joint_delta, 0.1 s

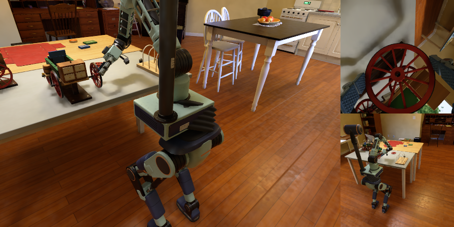R joints -5 39 -13 105 56 84 -115, 431 174 898, -31 79 -53, -87 0 50, 126. Torso joints 271. Base. Camera -563 545 1320, 63 -56 -54, -65 -76 3

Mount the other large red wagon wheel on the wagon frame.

R497500502499500498503491
